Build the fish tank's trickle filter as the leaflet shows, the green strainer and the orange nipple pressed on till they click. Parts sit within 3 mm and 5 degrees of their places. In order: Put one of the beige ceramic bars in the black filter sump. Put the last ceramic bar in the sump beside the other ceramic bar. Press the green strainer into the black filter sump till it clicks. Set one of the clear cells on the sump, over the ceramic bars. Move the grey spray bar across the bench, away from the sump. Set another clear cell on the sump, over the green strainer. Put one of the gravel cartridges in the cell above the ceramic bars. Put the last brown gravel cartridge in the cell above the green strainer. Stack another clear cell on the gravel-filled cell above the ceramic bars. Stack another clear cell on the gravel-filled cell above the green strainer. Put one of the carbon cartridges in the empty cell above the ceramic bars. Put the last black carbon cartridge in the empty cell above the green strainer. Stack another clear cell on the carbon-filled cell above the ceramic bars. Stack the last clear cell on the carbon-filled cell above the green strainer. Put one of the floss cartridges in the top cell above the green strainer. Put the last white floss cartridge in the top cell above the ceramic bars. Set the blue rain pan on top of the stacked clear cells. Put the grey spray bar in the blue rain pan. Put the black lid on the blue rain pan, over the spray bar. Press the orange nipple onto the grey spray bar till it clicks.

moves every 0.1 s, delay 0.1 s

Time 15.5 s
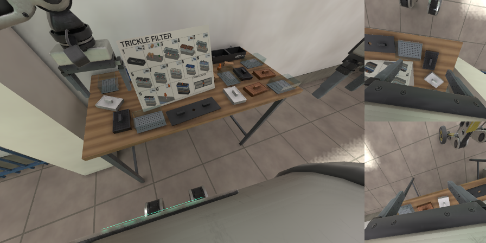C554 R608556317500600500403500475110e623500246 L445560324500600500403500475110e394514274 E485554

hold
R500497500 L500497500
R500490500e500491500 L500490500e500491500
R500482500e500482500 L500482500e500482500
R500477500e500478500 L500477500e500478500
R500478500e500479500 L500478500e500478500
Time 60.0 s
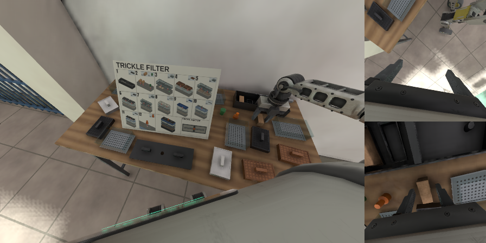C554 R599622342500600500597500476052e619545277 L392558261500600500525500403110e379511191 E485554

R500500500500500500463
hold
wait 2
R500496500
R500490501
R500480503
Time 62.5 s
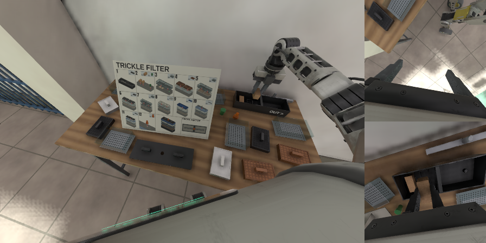C554 R597604371500600500596500472025e602551299 L392558261500600500525500403110e379511191 E485554

R500530500
R501533500
R500528500
R500517500
R500510500
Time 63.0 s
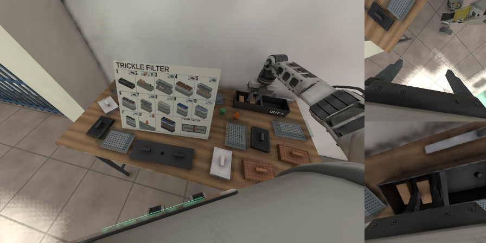C554 R597619371500600500596500471025e599555300 L392558261500600500525500403110e379511191 E485554

R499508500
hold
hold
R499502500500500500510
R499502500500500500508
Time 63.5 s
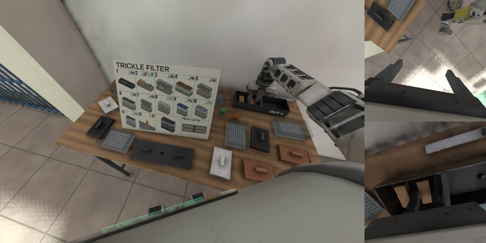C554 R597622371500600500596500471025e598556300 L392558261500600500525500403110e379511191 E485554

hold
hold
R500498500
R501496500
R501491500
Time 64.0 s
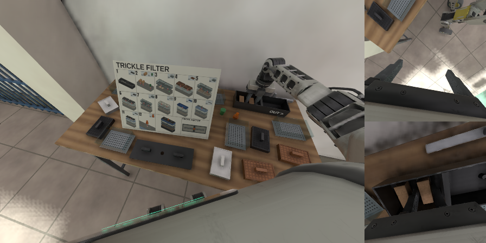C554 R597622371500600500596500471033e598556300 L392558261500600500525500403110e379511191 E485554

R500481500
R499472499
R493465498
R487463495
R480465492
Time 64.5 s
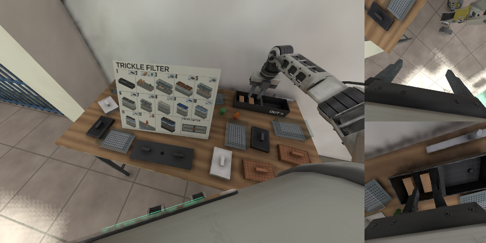C554 R595608371501600500596500471033e601553299 L392558261500600500525500403110e379511191 E485554

R475469490499499500500
R471471489
R470471489500499501500
R470471489500498501500
R470472489
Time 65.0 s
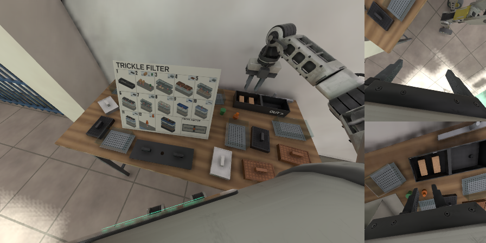C554 R581591365500600501596500473033e604549298 L392558261500600500525500403110e379511191 E485554

R469472489499499500500e498488507
R469472489500499500500e500480508
R470472488500499500500e500477508
R471473488499499501500e498476509
R474475490499499501500e496479509
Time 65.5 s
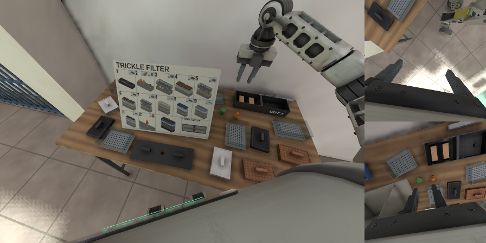C554 R564575359501600501597499475033e604541301 L392558261500600500525500403110e379511191 E485554

R477478491e495482508
R483485494500499500500e496486506
R490491496e498492503
R496496498e500494501
hold
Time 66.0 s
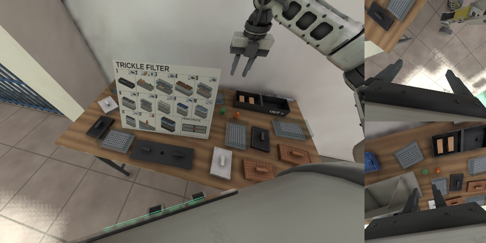C554 R554566355500600500597500476033e602532305 L392558261500600500525500403110e379511191 E485554

hold
hold
hold
R500506500500500500521
R500513500
R500519500
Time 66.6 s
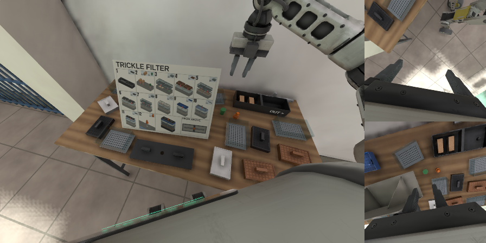C554 R554568355500600500597500476050e602532305 L392557261500600500525500403110e379511191 E485554

R500523500
R500526500
R500528500
R500531500
R501533500
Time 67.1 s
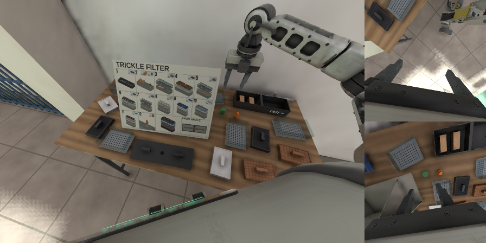C554 R554582355500600500597500476054e603536303 L392557261500600500525500403110e379511191 E485554

R501535500
R500537501
R499538500
R500539500
R501541500
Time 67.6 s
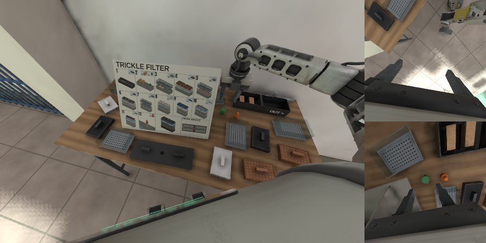C554 R555602355500600500597500476054e603542302 L392557261500600500525500403110e379511191 E485554

R500541500
R500532500
R500520500
R500512500
R500509500
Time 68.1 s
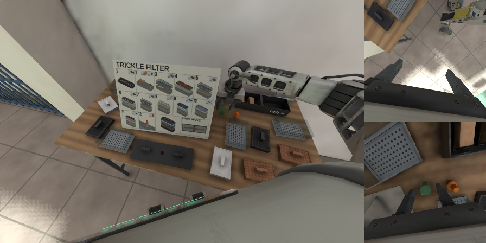C554 R555618355500600500597500476054e600549302 L392557261500600500525500403110e379511191 E485554

hold
R500501500
hold
hold
R500500500500500500460
R500500500500500500460
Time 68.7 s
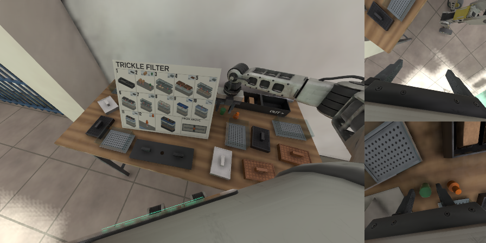C554 R555620355500600500597500476051e600550301 L392557261500600500525500403110e379511191 E485554

R500500500500500500464
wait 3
R500496500
R500491500
R500480500
R500470500
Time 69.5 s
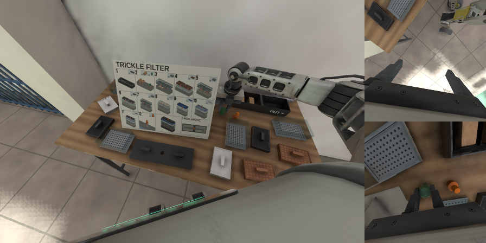C554 R555618355500600500597500476026e600549301 L392557261500600500525500403110e379511191 E485554

R500460500
R500452500e505480502
R500449500
R500449500
R502452500
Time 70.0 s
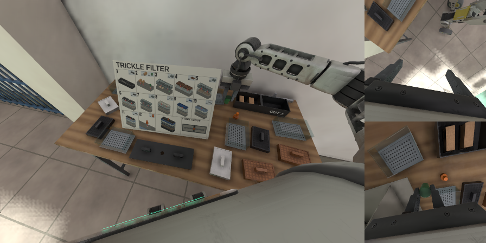C554 R555596355500600501597500476026e603541302 L392558262500600500525500403110e379511191 E485554

R505457501
R514471502
R524485502
R534500503500501500500
R541511504
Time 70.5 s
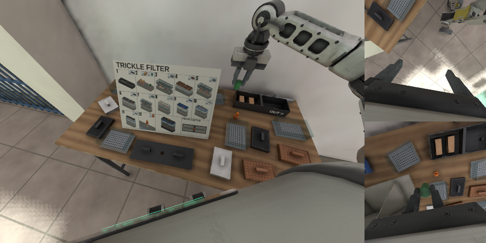C554 R561577356500600500597500476026e606534301 L392558261500600500525500403110e379511191 E485554

R544516504500501500500
R545517503500501500500
R545517503500501500500
R545517504
R545517504500501500500
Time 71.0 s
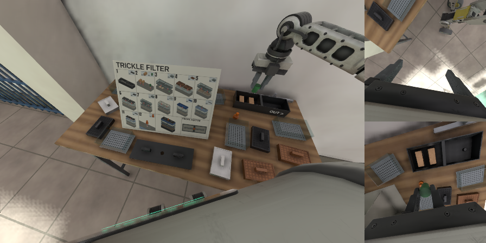C554 R584585358500600500597500475026e614534292 L392558261500600500525500403110e379511191 E485554

R544517504
R545516504501501499500
R545516504
R545517504500501499500
R544517504500501500500
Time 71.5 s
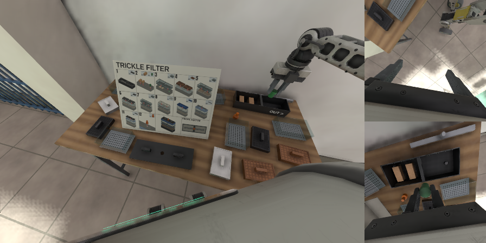C554 R609594360500600500596500473026e616534288 L392558261500600500525500403110e379511191 E485554

R539515503500501500500
R534512503
R524509502
R513505502
R506502501
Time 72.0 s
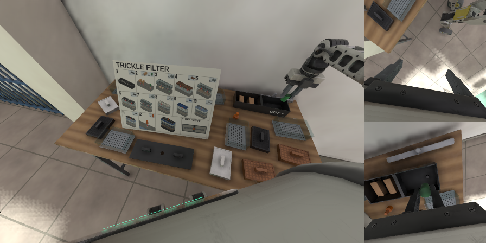C554 R629602361500600500596500472026e613537291 L392558261500600500525500403110e379511191 E485554

hold
hold
hold
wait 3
R501510500
R501522501
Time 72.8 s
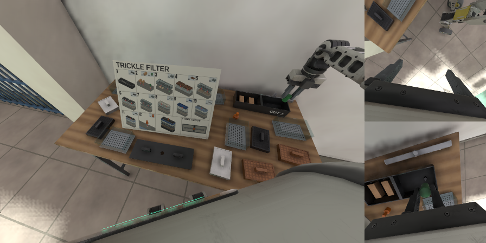C554 R630602361500600500596500472026e613537292 L392558261500600500525500403110e379511191 E485554

R500532501
R500535500501501499500
R501527500
R501516500500500500500
R500509500
